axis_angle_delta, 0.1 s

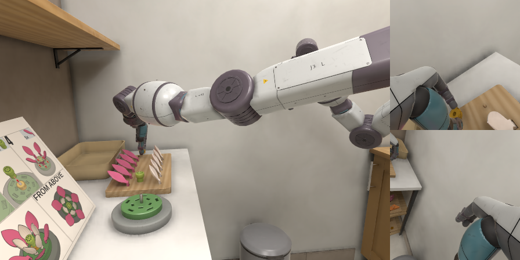R 684 -113 1022, 0 -1 -100, 100 0 0, 119, tips 21 -14 152, 30 130 154, 6 130 155. L 1016 379 854, 0 0 -100, -81 59 0, 7, tips 21 -40 153, 23 -81 154, 8 -54 82. Base. Camera 110 858 1151, 74 -64 -21, -66 -75 -2

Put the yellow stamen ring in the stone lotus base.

right position: 0.0 0.0 0.0; thumb: 0.0 0.0 0.0
left position: -0.2 0.2 0.2; gripper: 0.0; thumb: 0.2 -1.5 -0.5; index: 0.2 1.5 -0.4; middle: 0.0 0.0 -0.3
base: 0.0 0.0 0.0
